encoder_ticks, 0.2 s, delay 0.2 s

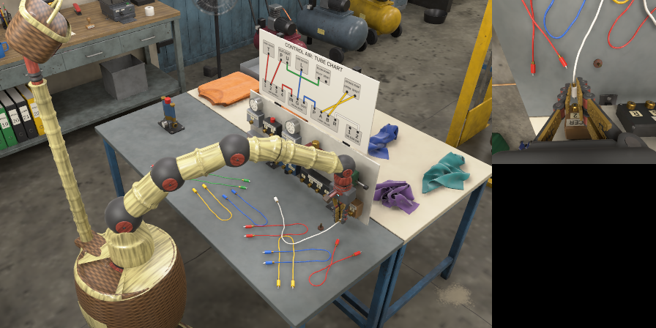R joints 40 48 16 50 3 60 -28, 666 -507 95, 10 -2 -99, 22 98 0, 11. Torso joints 169. Base. Camera -584 -1046 1394, 61 50 -61, 62 -78 -2
2498,2600,2225,2620,2084,2729,1725,11,169,0,0,2048

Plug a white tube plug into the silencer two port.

2496,2612,2218,2607,2084,2738,1728,0,169,0,0,2048
